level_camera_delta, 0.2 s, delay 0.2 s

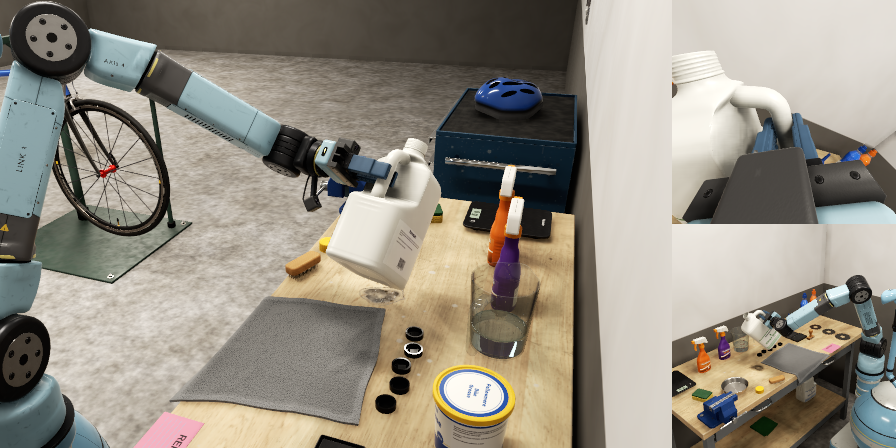R 82 375 951, 82 0 -57, -42 -68 -61, 24. Camera 695, -1 44 90, 100 2 0

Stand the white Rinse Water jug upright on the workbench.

R471520552528497480476
